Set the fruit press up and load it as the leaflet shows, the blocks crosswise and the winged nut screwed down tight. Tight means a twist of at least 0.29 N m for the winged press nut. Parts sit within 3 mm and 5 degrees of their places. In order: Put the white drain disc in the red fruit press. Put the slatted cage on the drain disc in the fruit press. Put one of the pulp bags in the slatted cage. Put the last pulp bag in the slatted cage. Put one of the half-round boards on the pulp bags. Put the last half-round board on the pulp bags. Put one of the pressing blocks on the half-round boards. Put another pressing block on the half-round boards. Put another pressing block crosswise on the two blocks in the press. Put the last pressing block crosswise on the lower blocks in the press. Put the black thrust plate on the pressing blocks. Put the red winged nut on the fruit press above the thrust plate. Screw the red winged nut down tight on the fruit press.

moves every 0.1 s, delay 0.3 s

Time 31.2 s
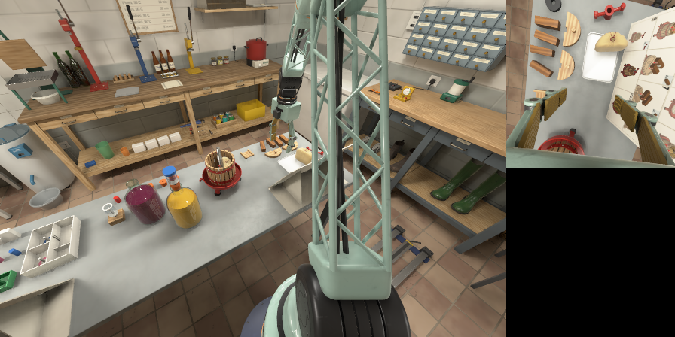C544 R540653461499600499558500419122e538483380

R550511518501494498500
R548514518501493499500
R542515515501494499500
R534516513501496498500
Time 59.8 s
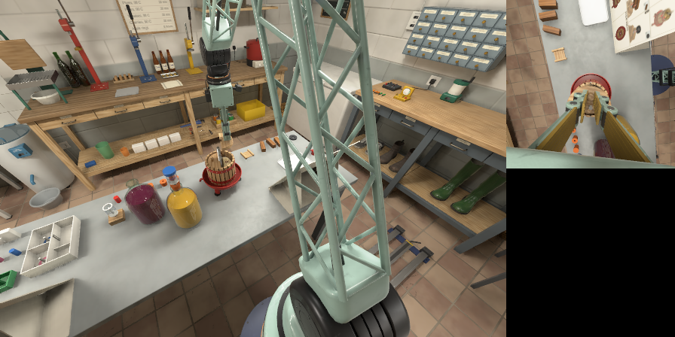C544 R467622434502600501525501403016e503464349

hold
hold
hold
hold
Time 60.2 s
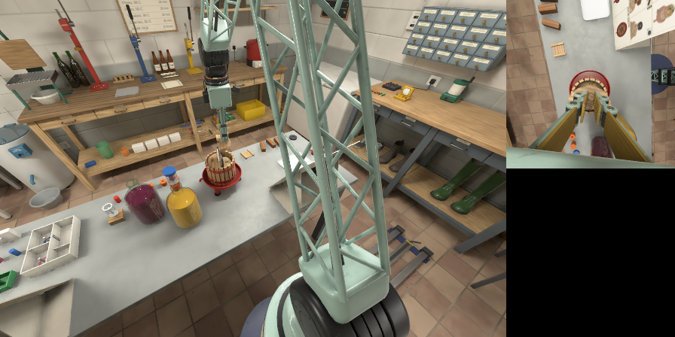C544 R466623433500600500527500404016e503464349

R499510500
R499521500
R499534501
R500538501501500500500
R500538500
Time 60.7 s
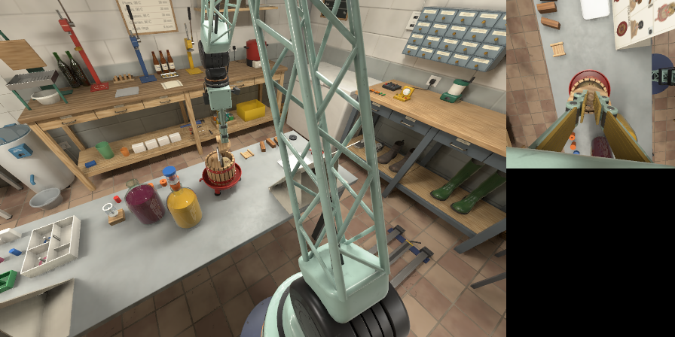C544 R465626433500600500527500404016e502465350

R500533499
R501525500
R501518500
R500513499
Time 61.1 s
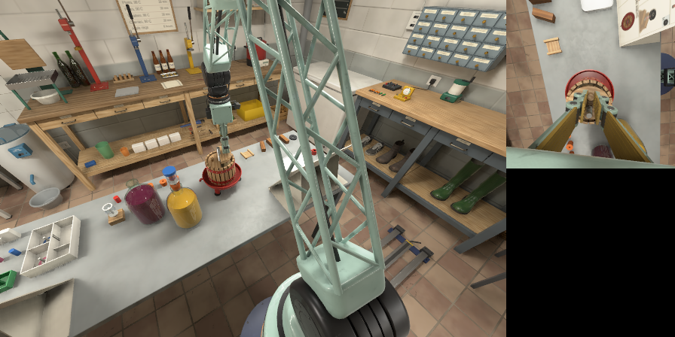C544 R465642433500600500527500404016e499471358

R500510500
R500505500
R500501500
hold
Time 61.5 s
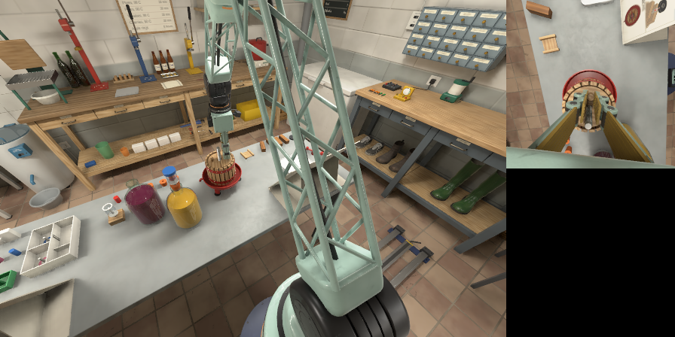C544 R465650433500600500527500404016e497476363

hold
R500500500500500500514
hold
hold
hold
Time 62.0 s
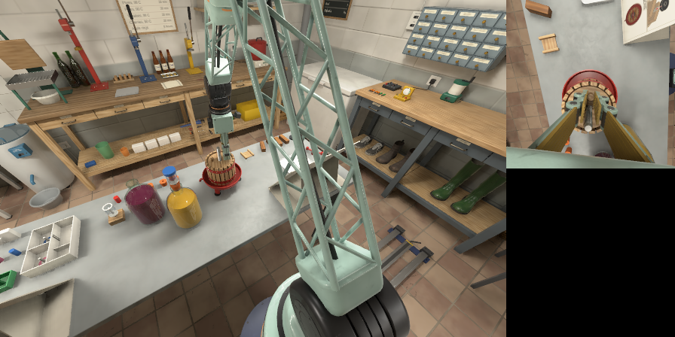C544 R465651433500600501527501404016e496476363

hold
hold
R501490502
R504479505500499500500
R511470514500498500500
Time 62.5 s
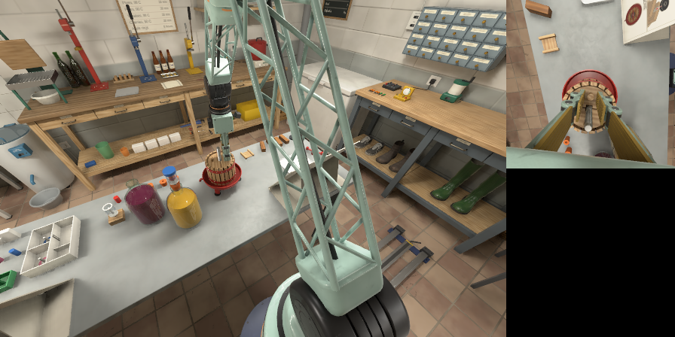C544 R465651433500600501527501404030e496476363

R519470524500497500500
R526479534499497500500
R530489540499497500500
R531500543500497499500
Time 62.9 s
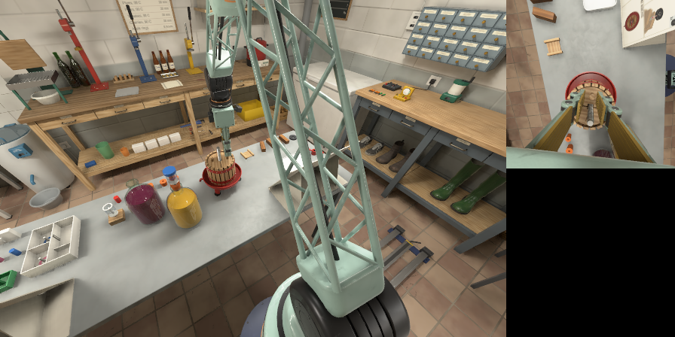C544 R468643436500600501528501404030e500473361

R532505542500497499540
R532509542501497499540
R532513543501497499540
R531514542502497499540
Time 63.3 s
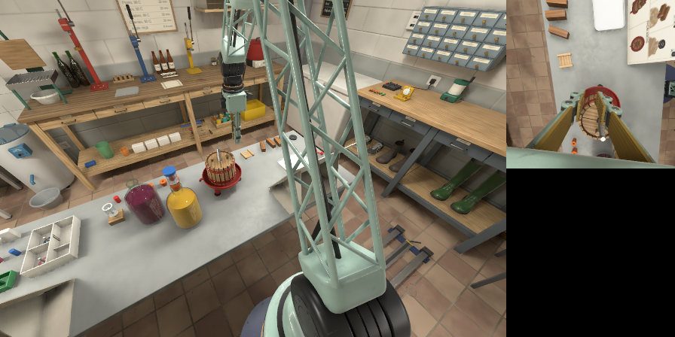C544 R480637452500600500533500405030e507476367

R531516541502497500540
R531519540502497500540
R531521540502497499536
R530522540502497499500
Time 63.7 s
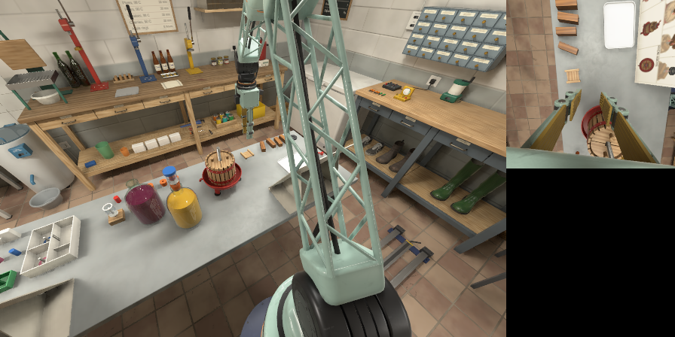C544 R493641471500600499537499407058e514485380

R530523539502497499500
R529525539502497499500
R528527538503497499500
R528529537503497500500
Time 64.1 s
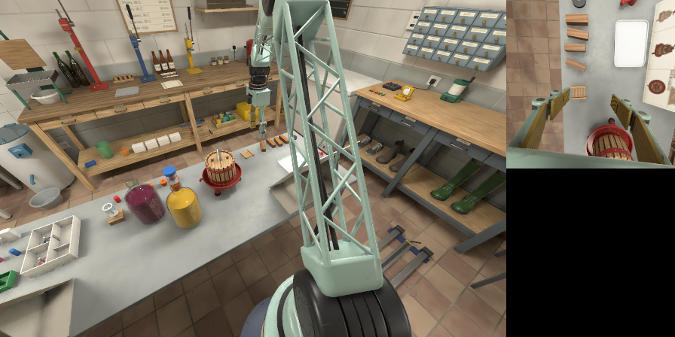C544 R506649488500600498541498409108e521498393

R527531535503497500500
R525534534502497500500
R523534531502497499500
R519534526503498499500
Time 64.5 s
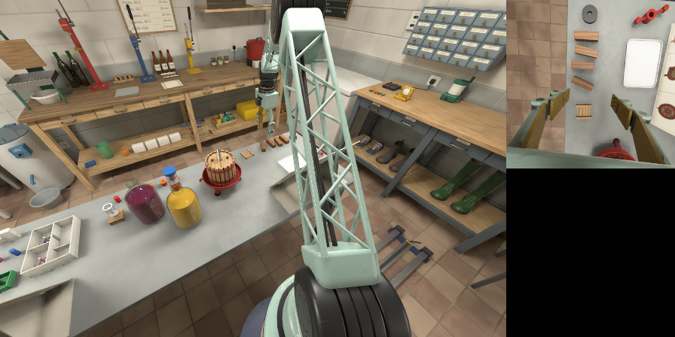C544 R519660504500600498545498411108e528515405

R513531518503498499500
R508524510
R503517504
R500508501
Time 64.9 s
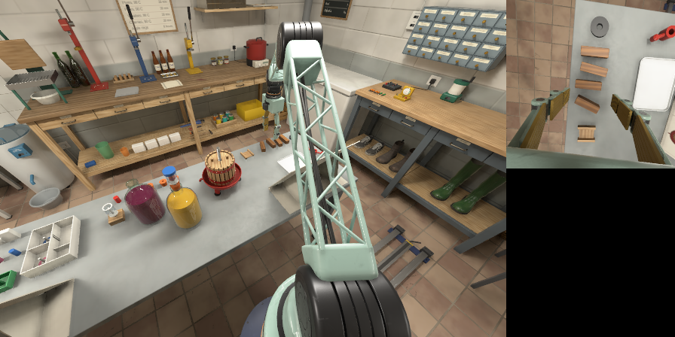C544 R528674517500600498549498413108e533533415

hold
hold
hold
hold
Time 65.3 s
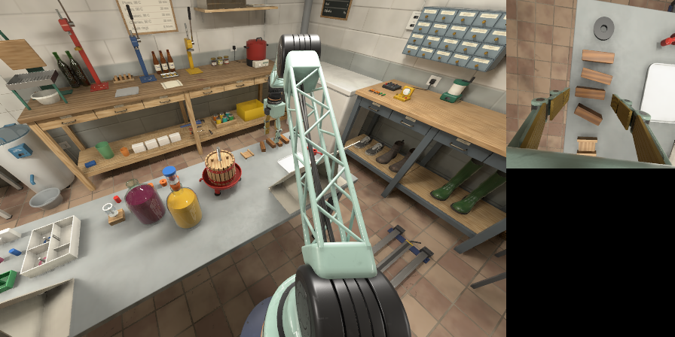C544 R530681520500600499550499413108e534539418

hold
hold
R500508500
R500515500500499501500
R500521500
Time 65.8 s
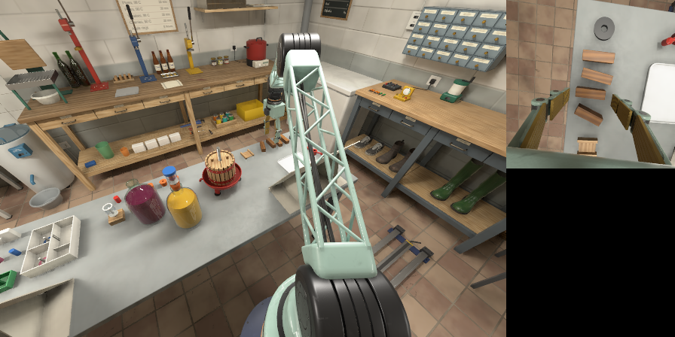C544 R530681520501600500550500413108e534538418

R500520500500500500500
R500516500
R500511500501500500464
R500505500
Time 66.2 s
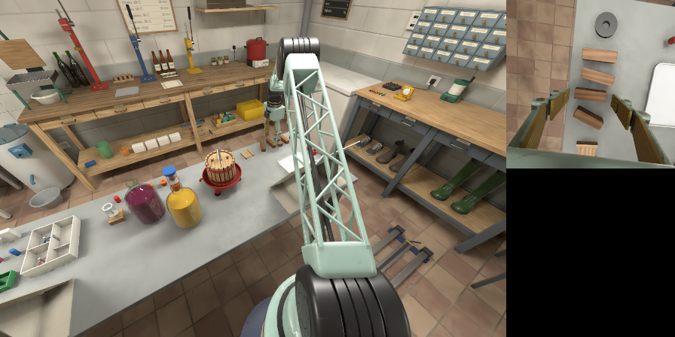C544 R530687520500600500551500414108e534542419

R500502500
R500501500
hold
hold
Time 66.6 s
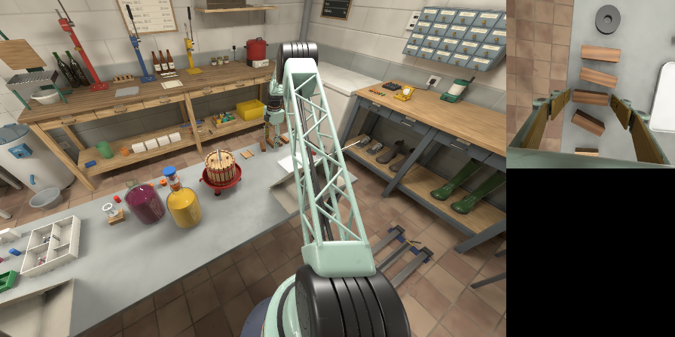C544 R530692520500600500551500414099e534545420

hold
hold
R500489500500499500500
R499476499500497500500
R495460494499493500500
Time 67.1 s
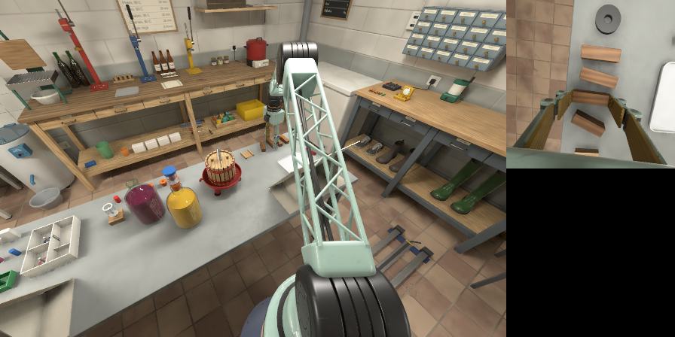C544 R530692520500600500551500414087e534545420

R489453489499488500500
R483452481499485500500
R478455475499484499500
R473460471498485499500
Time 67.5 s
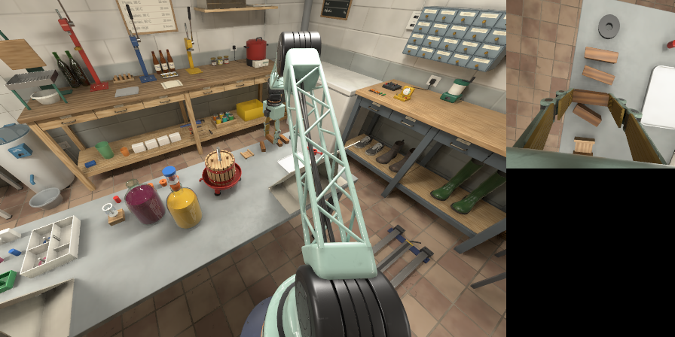C544 R529680518500600501557501418087e534537417

R470463468497485500500
R469468467497485500500
R468470465498484500500
R467472464498484500500
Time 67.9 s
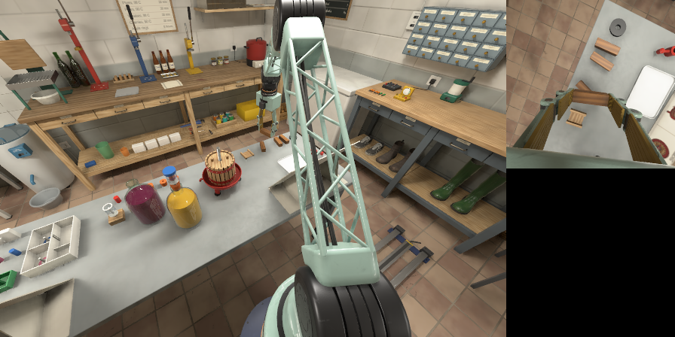C544 R519662507500600503575501434087e528517407

R466474463497485500500
R465476463497485500500
R465477462497484500500
R465478462498484501500
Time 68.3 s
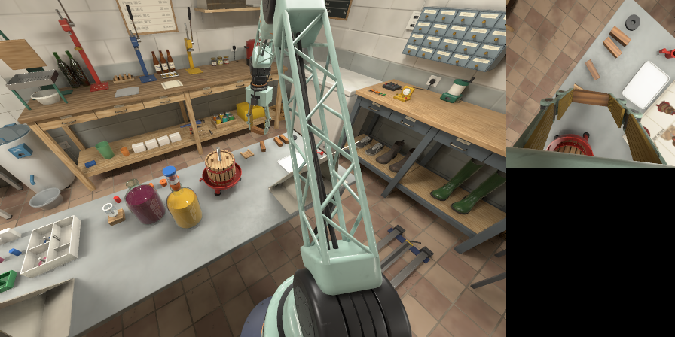C544 R505649492500600503589501453087e521500394

R465480462498485501500
R464481461498485501500
R463482461498484500500
R463483460497484500500
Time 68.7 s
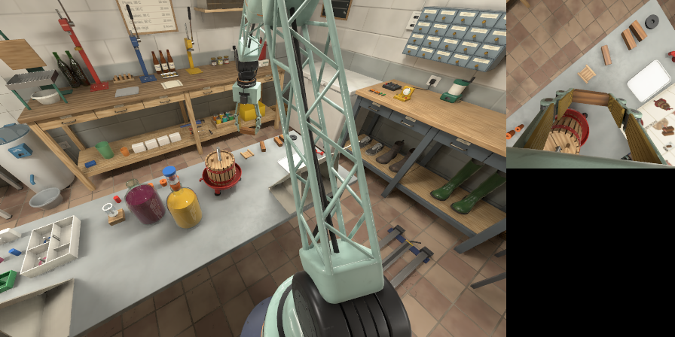C544 R490639475500600502597500476087e513487381

R463484460497485500500
R463485460498485501500
R464487460498484501500
R468491464498486500500
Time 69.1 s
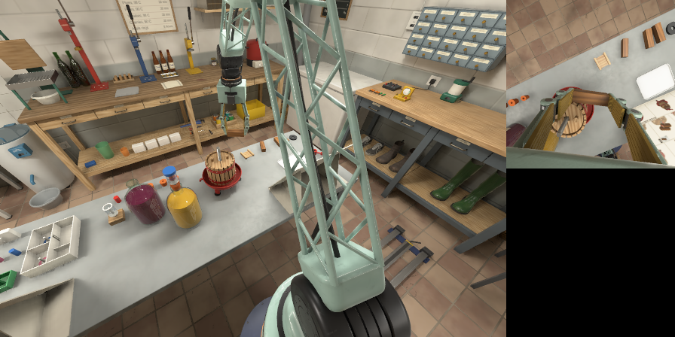C544 R474631458500600502600500499087e506477368

R472494471498489500500
R480498480498492501500
R488501488498495501500
R495502494
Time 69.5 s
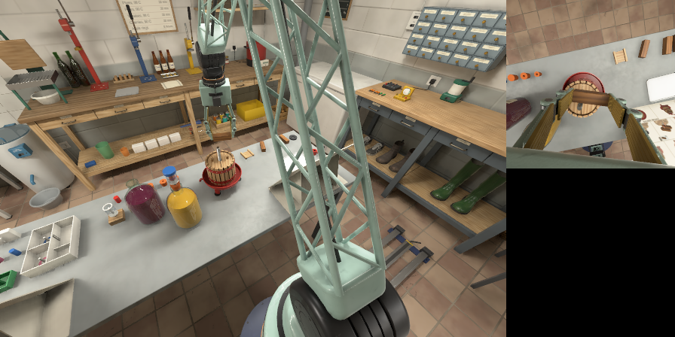C544 R460626442501600502598499520087e499470356

hold
hold
hold
hold
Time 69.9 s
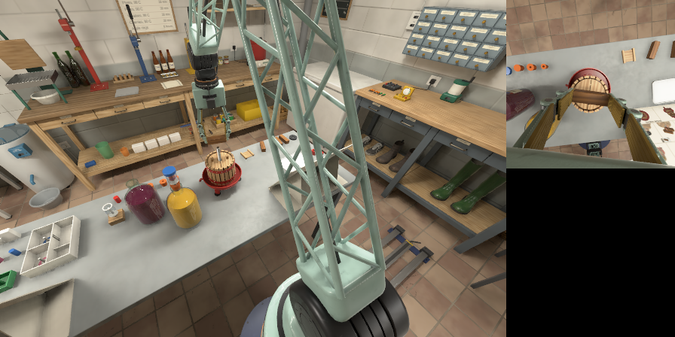C544 R455626437500600501596500526087e497469353

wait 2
R499507500
R499516500
R499527501
R500532500
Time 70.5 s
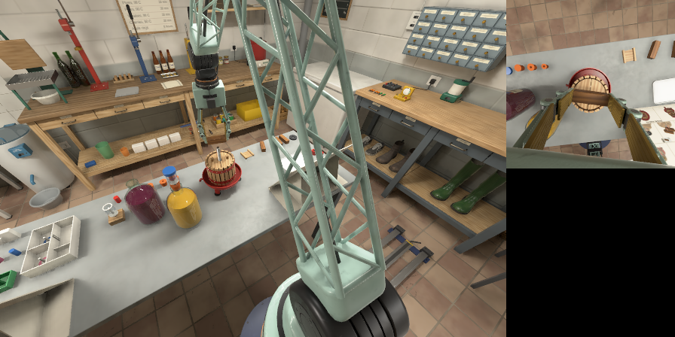C544 R455626437500600500596500526087e497469353

R500532500
R500527500
R500522500
R500518500
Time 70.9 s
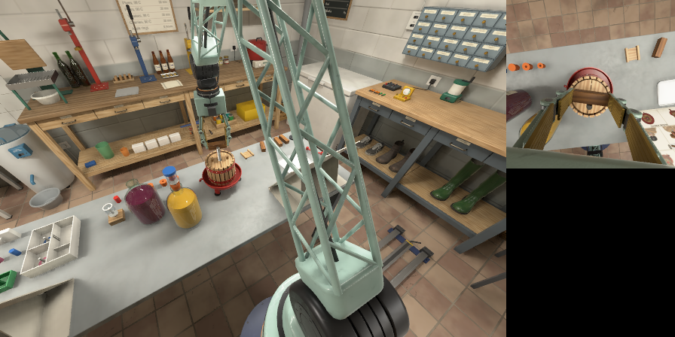C544 R455637437500600500596500526087e494473358

R500513499
R500509500
R500504500
R500502500500500500514
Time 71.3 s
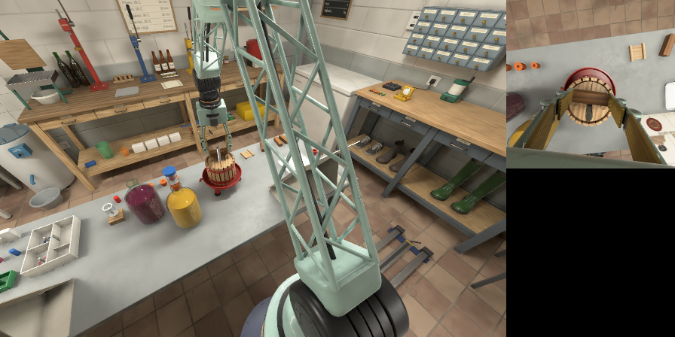C544 R455647437500600500596500526087e492478364

R500500499499500500513
hold
hold
hold
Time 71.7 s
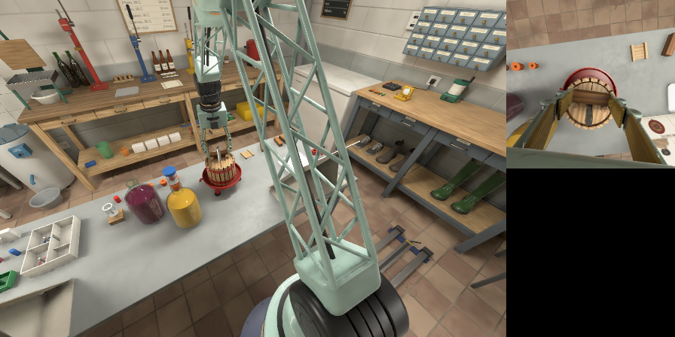C544 R455650437500600500596500526089e491479365

hold
R502490502500502500500
R506479506500505500500
R515471514500509500500
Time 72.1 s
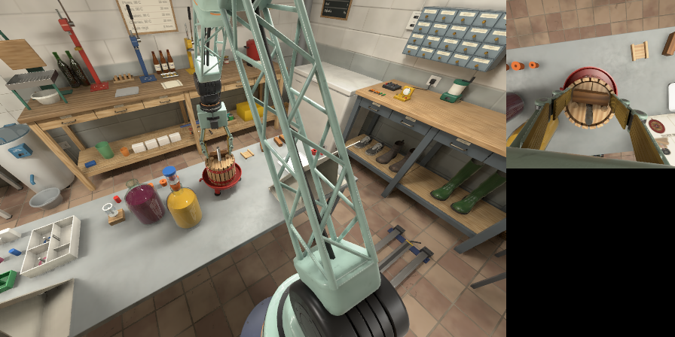C544 R455650437500600499596500526100e491479365

R525472524500511500500
R534480532500512500500
R538488536500513500500
R539497537500513500500
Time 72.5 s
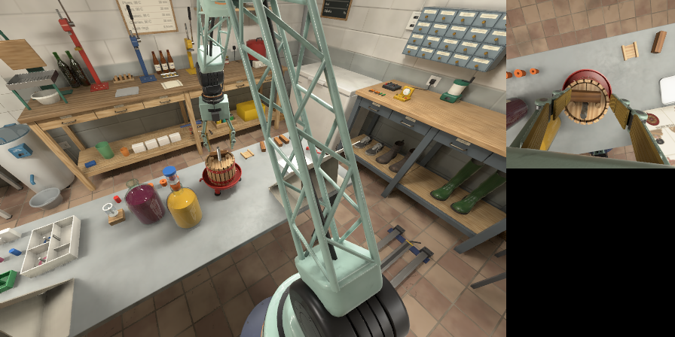C544 R460641441500600500599500517100e495476363

R539502537500513499508
R539505537501512499500
R539508538501512499500
R540509537501513499500
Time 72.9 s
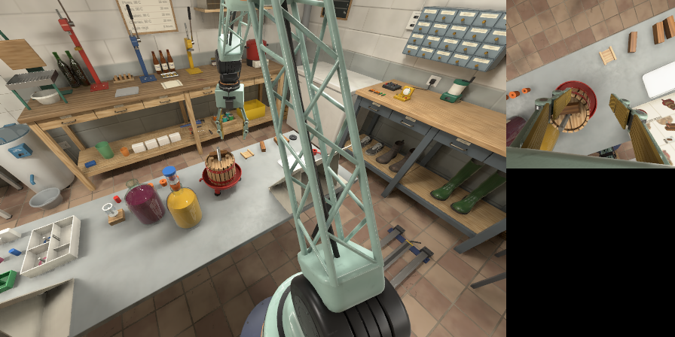C544 R475636457499600499600501498100e504477368

R539512537501513499500
R539513536502512499500
R538514536502512499500
R538516536502513499500
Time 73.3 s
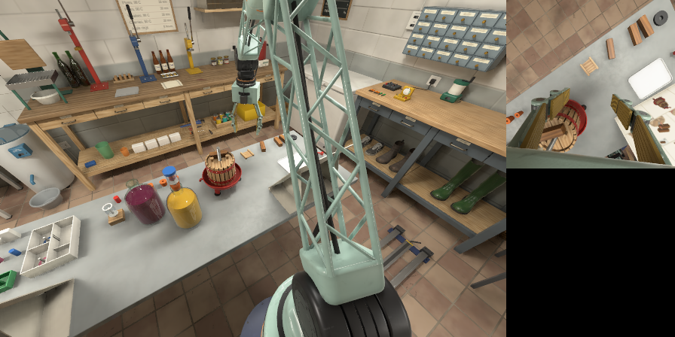C544 R492639473499600498598501479108e513485379

R538517536502513499500
R538518536502512499500
R537519536502512499500
R537521535502513499500
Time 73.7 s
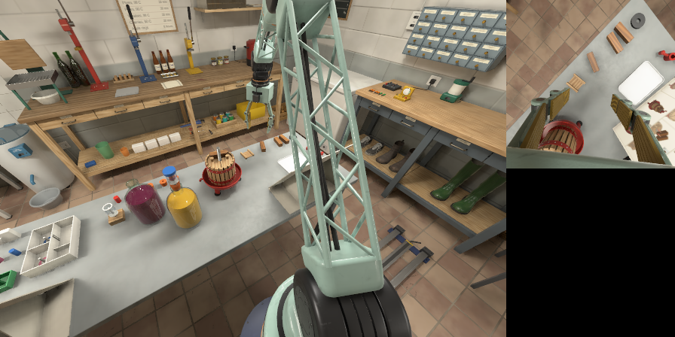C544 R509645489499600498592501460108e522495390

R536521535502513499500
R536523534502512499500
R536525534502512499500
R535526534502513499500
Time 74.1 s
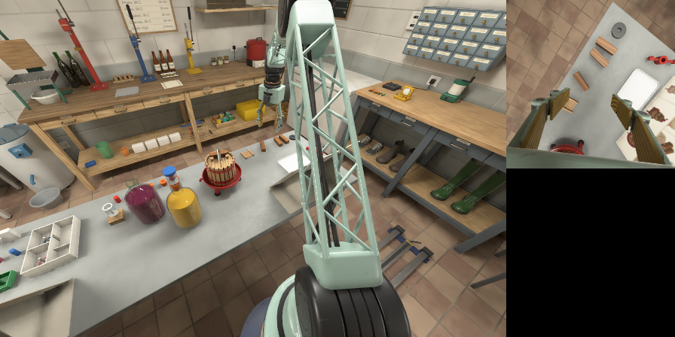C544 R525653504499600498582500443108e531509401

R534527533502513499500
R533530532502512499500
R531533530503512499500
R525533524503511499500
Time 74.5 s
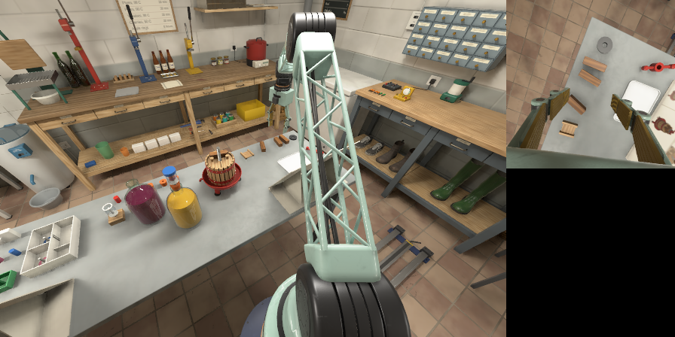C544 R540663519499600498570499429108e539526412

R518530518503509499500
R510524511502506499500
R504516505502503499500
R500508502
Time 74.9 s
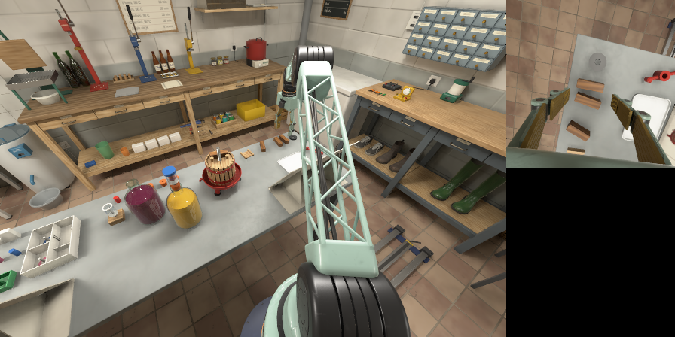C544 R552676530499600498557499418108e547547421

hold
R500500500501500499500
hold
hold
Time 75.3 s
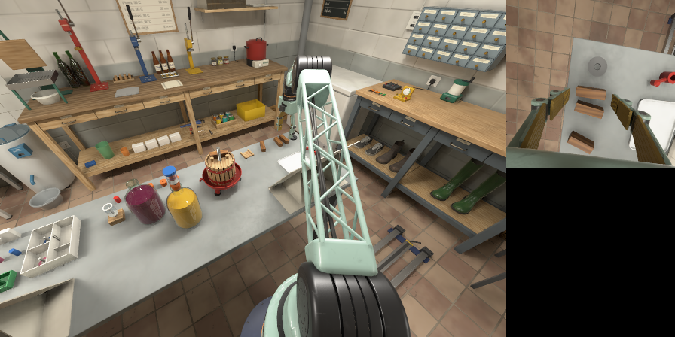C544 R554682532499600499553500415108e548554423

hold
hold
R500508500
R500516500
R500521500
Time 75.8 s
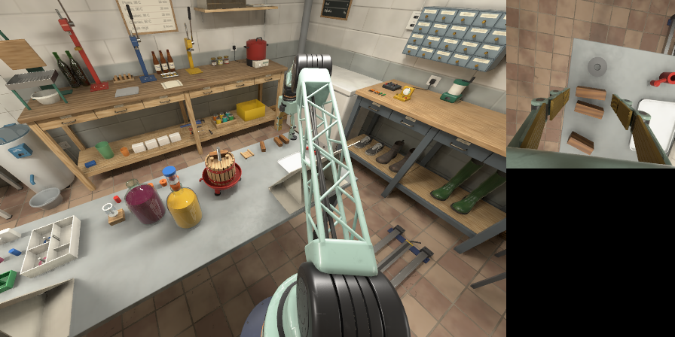C544 R554682532500600500553500415108e548553423

R500519500
R500515500
R500511500500501500464
R500506500
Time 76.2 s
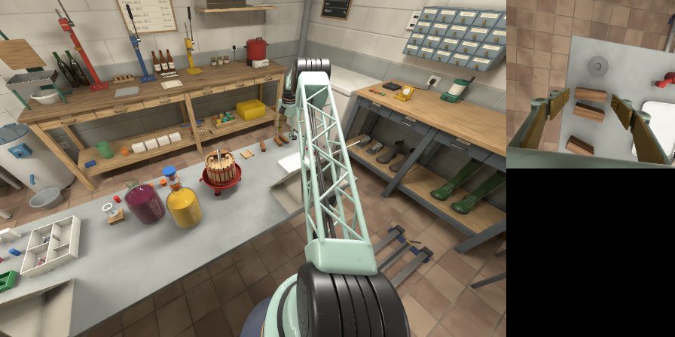C544 R554687532500600499553500415108e548557424

R500503500501500500500
hold
hold
hold
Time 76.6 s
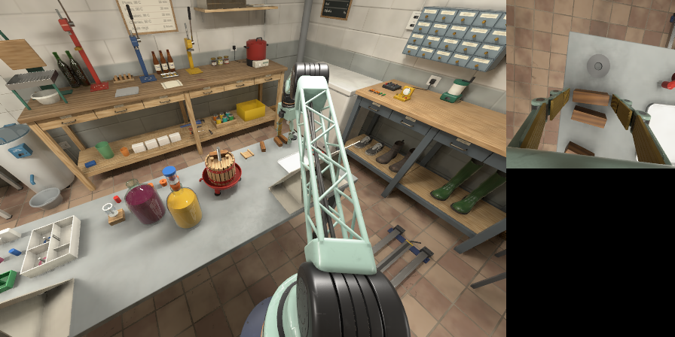C544 R554692532500600499552499415104e548560425

hold
hold
hold
R500489500
R499476499500498500500
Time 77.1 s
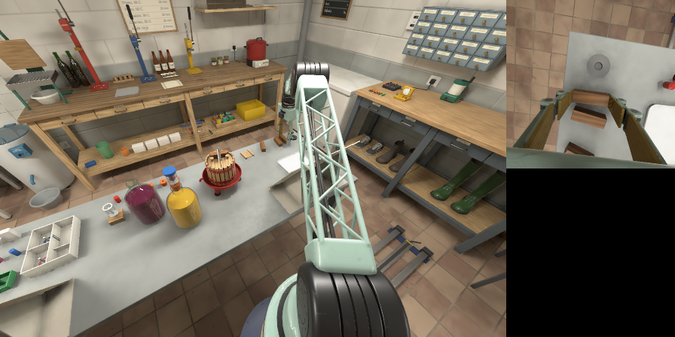C544 R554693532500600500553500415087e548559424

R494462493500494500500
R489456487499490500500
R482454480499489500500
R477458474498488500500
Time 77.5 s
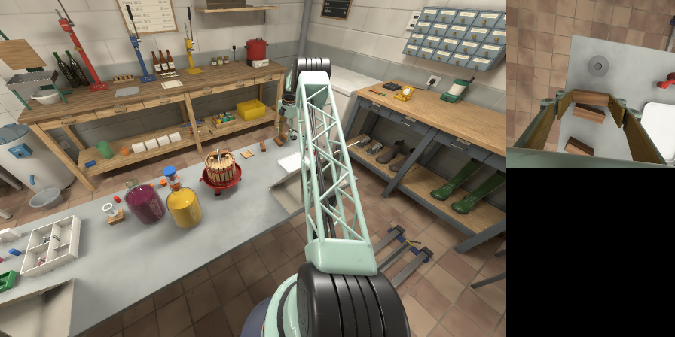C544 R554686532500600501555501416087e548556423

R473464470498488500500
R470466468497488500500
R469469466497488500500
R468472465497488500500
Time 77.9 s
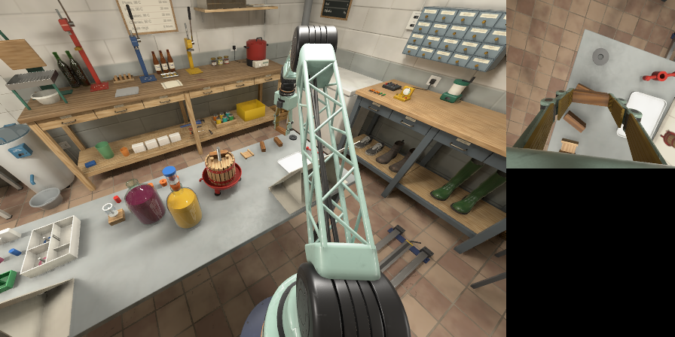C544 R546668522500600502568502427087e544534416

R468473464498488500500
R467475463497488500500
R466477463497488501500
R466479463497488501500
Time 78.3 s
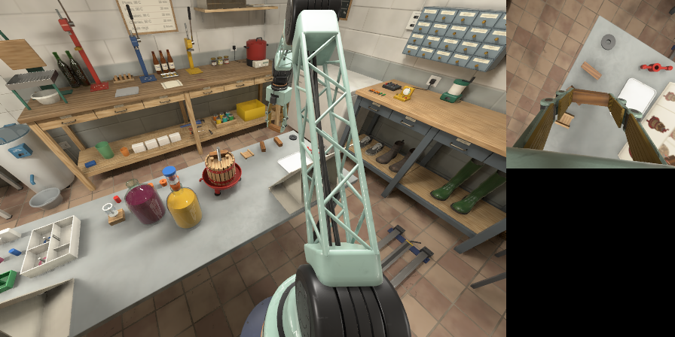C544 R532655507501600502580501441087e536513405

R466479463497487500500
R465480462498487500500
R465481462498488500500
R465482462497488501500
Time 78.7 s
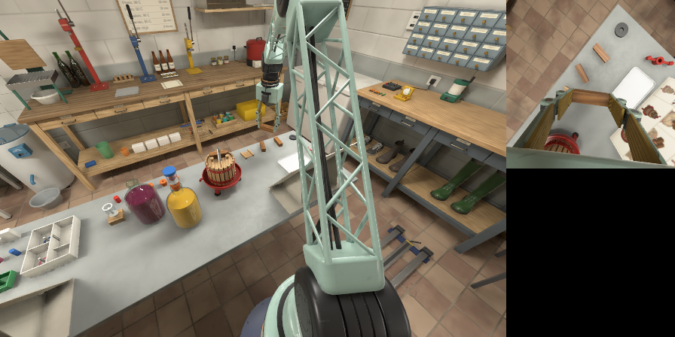C544 R518645491500600502590501456087e528497393

R465483461497488501500
R465484462497488501500
R464484461498488500500
R464486461498488500500
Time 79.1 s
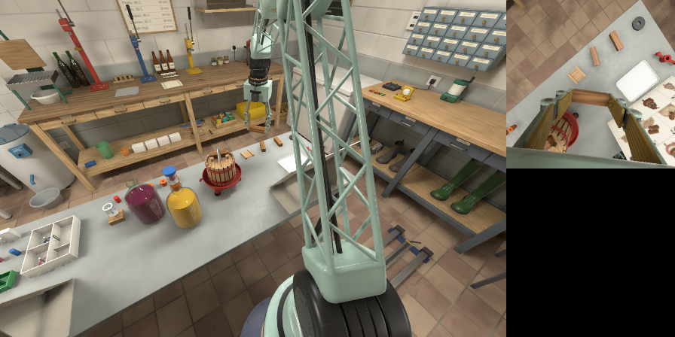C544 R503637475500600502597500474087e520484380

R464487460498488500500
R464488461498488501500
R464489461497488501500
R464490461497488501500
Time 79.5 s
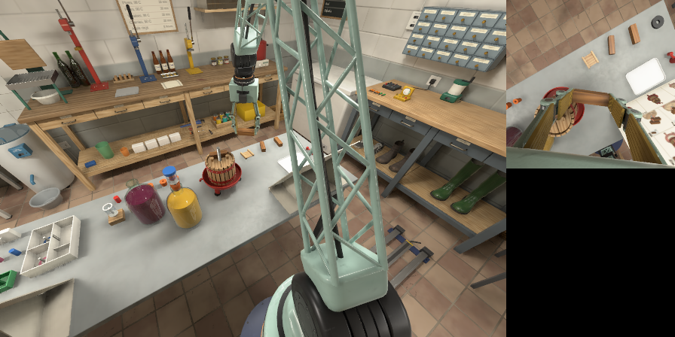C544 R488630457501600502600500492087e513475367

R464492460498488501500
R464494460498488500500
R468498466498489501500
R474502472498491501500
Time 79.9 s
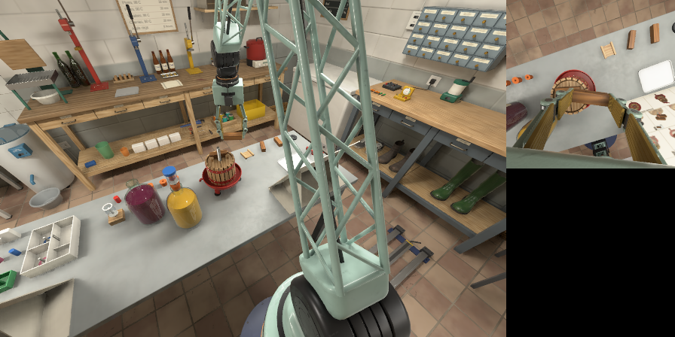C544 R473626440500600502600500510087e506467355

R483506481498494501500
R490507490498496501500
R496505497
hold
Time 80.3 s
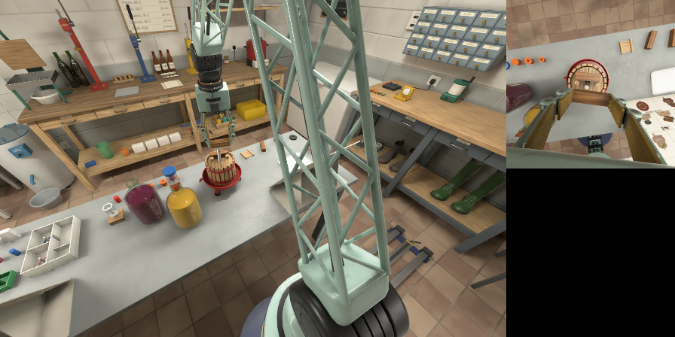C544 R460625426501600501597499525087e500463346

R500500500
hold
hold
hold
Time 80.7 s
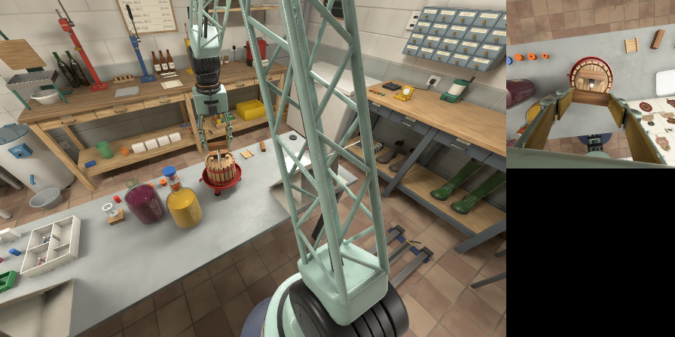C544 R459627425500600500596500527087e499464346

hold
R500507500
R500516499
R500526500
R500532500
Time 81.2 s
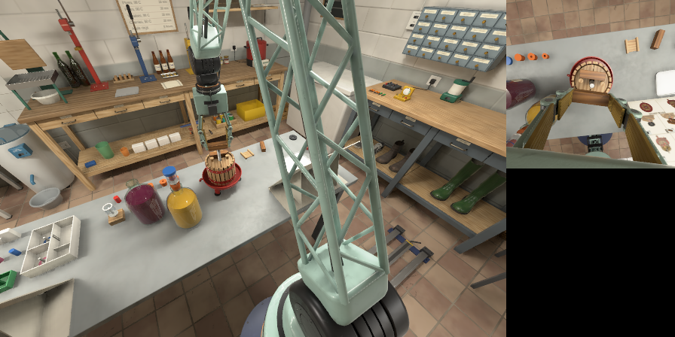C544 R459627425500600500596500527087e499464346

R500532500
R500528500
R500521500
R500518500
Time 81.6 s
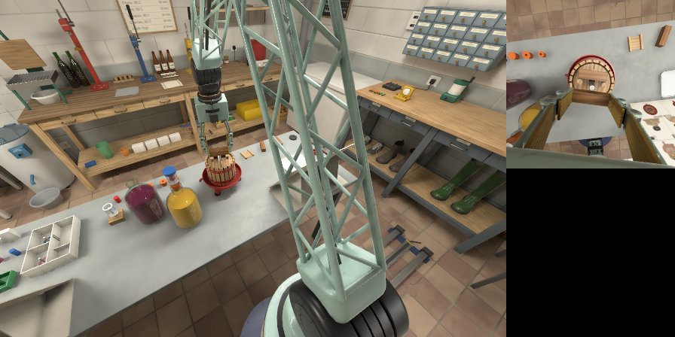C544 R459637424500600499596500527087e496468352

R500513499
R500509500
R500504500
R500502500500500500514
